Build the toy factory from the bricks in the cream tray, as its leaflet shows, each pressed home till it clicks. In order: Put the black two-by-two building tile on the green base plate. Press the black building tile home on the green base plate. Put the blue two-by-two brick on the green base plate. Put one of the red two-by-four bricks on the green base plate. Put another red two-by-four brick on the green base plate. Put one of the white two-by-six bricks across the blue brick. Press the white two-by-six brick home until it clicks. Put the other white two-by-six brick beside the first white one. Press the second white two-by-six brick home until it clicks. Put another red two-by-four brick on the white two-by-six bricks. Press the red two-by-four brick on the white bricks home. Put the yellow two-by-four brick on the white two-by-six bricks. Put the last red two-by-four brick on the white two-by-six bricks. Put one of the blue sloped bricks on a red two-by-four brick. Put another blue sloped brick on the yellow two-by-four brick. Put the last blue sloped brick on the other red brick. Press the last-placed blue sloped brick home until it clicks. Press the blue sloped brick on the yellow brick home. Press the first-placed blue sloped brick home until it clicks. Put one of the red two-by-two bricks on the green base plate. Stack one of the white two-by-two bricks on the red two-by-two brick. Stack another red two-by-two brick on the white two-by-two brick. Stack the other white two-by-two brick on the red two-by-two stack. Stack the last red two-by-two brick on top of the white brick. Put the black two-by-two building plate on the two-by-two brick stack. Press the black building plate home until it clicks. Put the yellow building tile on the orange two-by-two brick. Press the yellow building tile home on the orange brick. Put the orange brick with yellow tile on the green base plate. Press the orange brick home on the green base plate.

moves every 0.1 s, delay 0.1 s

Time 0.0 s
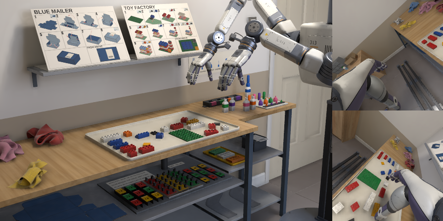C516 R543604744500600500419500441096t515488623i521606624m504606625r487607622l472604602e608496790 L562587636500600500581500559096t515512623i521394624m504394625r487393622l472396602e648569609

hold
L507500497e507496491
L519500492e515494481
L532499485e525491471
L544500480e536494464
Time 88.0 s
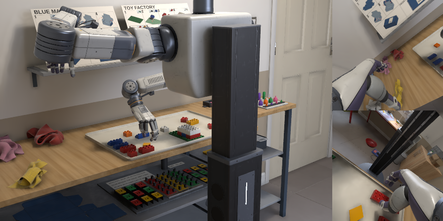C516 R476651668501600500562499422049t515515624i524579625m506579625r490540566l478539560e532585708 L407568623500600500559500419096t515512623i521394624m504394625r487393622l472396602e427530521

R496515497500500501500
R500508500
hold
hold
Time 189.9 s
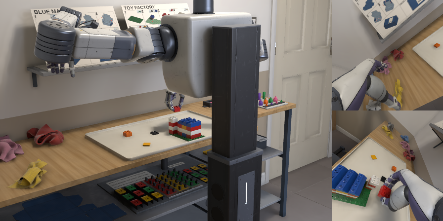C516 R508636732500600501415500447025t515525624i524566625m506566625r490542556l478541551e603568725 L407568623500600500559500419096t515512623i521394624m504394625r487393622l472396602e427530521

R493507474499488500500
R496509486499494500500
R499506495
R499502499
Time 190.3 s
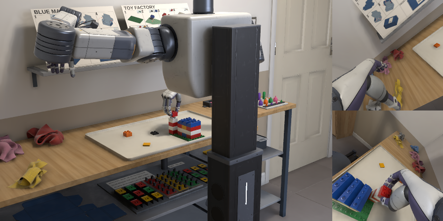C516 R506638724500600500422500438025t515525624i524566625m506566625r490543556l478541551e600570725 L407568623500600500559500419096t515512623i521394624m504394625r487393622l472396602e427530521

R500500500500500500500
hold
R500500500
R500502500500501500500e499498501
R500504500e499498501
R500503500500501500500
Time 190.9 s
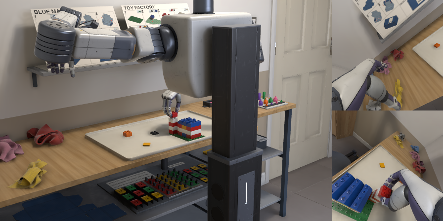C516 R506639724500600500421500438025t515525624i524566625m506566625r490543556l478541551e599570726 L407568623500600500559500419096t515512623i521394624m504394625r487393622l472396602e427530521

R501502500
hold
R501501501
hold
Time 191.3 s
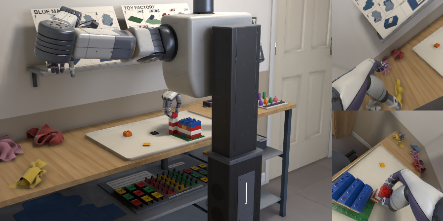C516 R506639724500600500421500439025t515526624i524566625m506566625r490543556l478541551e600570726 L407568623500600500559500419096t515512623i521394624m504394625r487393622l472396602e427530521

R499501501
hold
R499501500
R500502500
R500503500
R500506500
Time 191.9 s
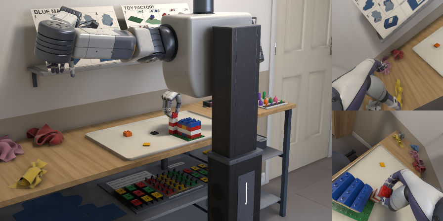C516 R506640724500600500421500439025t515525624i524566625m506566625r490543556l478541551e599570726 L407568623500600500559500419096t515512623i521394624m504394625r487393622l472396602e427530521

R500509500
R501511500
R500511500
hold
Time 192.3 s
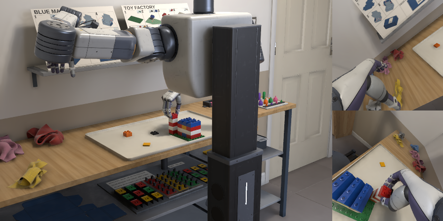C516 R506641724499600500421500439025t515525624i524565625m506566625r490543556l478541551e599571725 L408568623500600500559500419096t515512623i521394624m504394625r487393622l472396602e427530521

R501509500
R501505500
R501502500
R500501500
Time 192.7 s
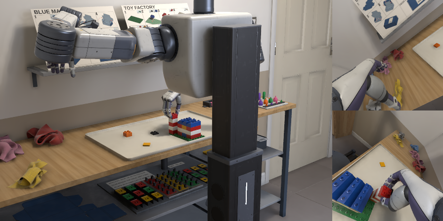C516 R506641724500600500421500439025t515525624i524565625m506566625r490543556l478541551e599570725 L407568623500600500559500419096t515512623i521394624m504394625r487393622l472396602e427530521

hold
hold
Rt502518495i498491498m500491497
R500501500t501500500i500499500m500499500
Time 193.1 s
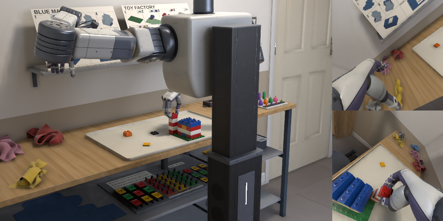C516 R506640724500600500421500439026t515525624i524566625m507566625r490543556l478541551e599570725 L407568623500600500559500419096t515512623i521394624m504394625r487393622l472396602e427530521

R500500500t500498500i500502500m500502500
R501498500t500496500i500504500m500504500
R501491500t500492500i500510500m500510500r500499502l500499501
R500483500t500493500i500510500r500496503l500498505
R500483500t500497500i500506500r500498506l501498505
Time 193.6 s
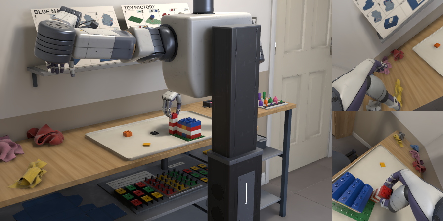C516 R506638724500600500421500439040t515518624i524573626m507573625r490542557l478541551e600569726 L407568623500600500559500419096t515512623i521394624m504394625r487393622l472396602e427530521

R500488500i500501500m500501500r500499504l501498504
R500493500t500501500r500500503l501500504
Rt500501500r500500502
Rr500500502l500500503
